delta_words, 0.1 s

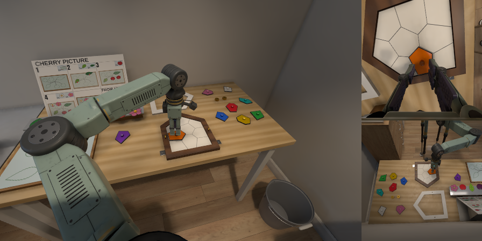R -23 470 480, 0 100 2, -2 2 -100, 32. Base. Camera 529, 0 66 75, 100 0 0

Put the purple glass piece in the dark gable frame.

R left 36 up 23 near 7 tipaway 6 ccw 9 tipleft 2 B500500500
